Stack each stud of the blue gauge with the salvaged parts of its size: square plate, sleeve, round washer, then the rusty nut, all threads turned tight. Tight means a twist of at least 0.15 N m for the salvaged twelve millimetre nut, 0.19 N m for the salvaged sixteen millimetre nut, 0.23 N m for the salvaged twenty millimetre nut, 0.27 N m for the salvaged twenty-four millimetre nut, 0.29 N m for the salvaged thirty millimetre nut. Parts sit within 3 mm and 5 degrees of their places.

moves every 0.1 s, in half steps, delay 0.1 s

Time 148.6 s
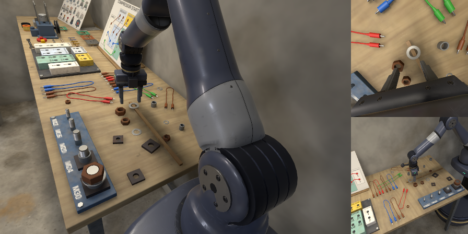C536 R475612415500600500593500538058e506500357

R509528532
R504522511500502500500
R500510500500502500500
hold
hold
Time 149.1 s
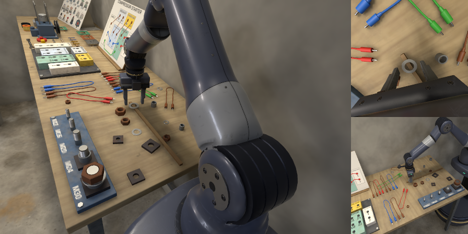C536 R476617420500600500594500535058e505505361

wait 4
R501498496
hold
hold
hold
R502500498
R502506498
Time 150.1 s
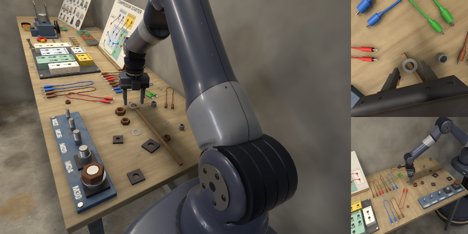C536 R475617419500600500594500535058e505505360

R502510498
R502510500
R502508500
R502508498
R502506498
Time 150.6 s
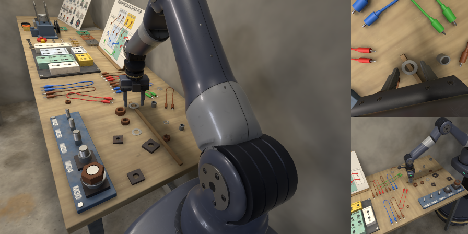C536 R476620419500600500594500535058e505506361

hold
hold
R500498498500500500460
R500498498500500500460
R500498498502500500460
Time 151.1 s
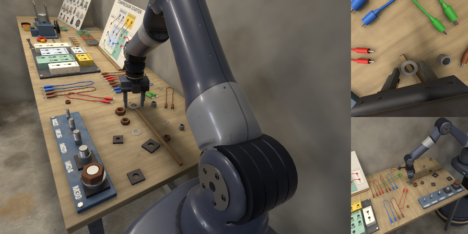C536 R476620419500600500594500535049e505507362

R502498498502500500460
R502498498500500500460
R502500498500500500490
R500500498500500500490
R500498498500500500490
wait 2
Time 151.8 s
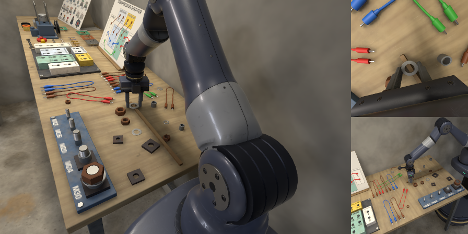C536 R476620419500600500594500535041e505506361

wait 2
R502484498
R499468492500498500500
R492458462500492500500
R484456431500486500500
R479462410500480500500
R475470399498476500500
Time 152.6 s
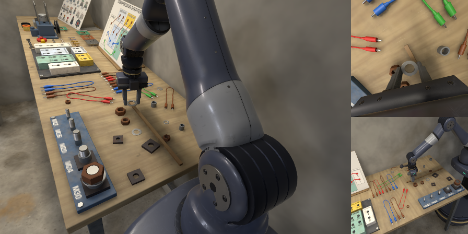C536 R473612409500600501591500542041e505496352

R472476393498474500500
R474478393500474500500
R474478393500476500500
R474478393498476500500
R476480395498474500500
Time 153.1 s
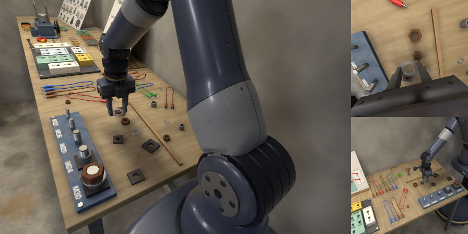C536 R466605380500600501578499562041e503484334

R474480393498474502500
R474480395500476502500
R474480393500476500500
R475488397498474500500
R477498410498474500500
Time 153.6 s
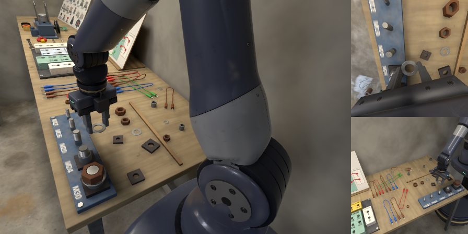C536 R458600352500600501561499579041e503477318

R485508439498480500500
R493516467498484500500
R498516488
R499508496500498502500
R502502500
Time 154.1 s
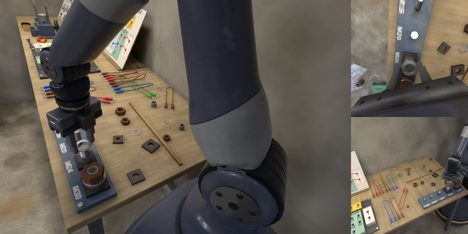C536 R455603340500600500549500587041e501477315

hold
hold
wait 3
R502500502
hold
hold
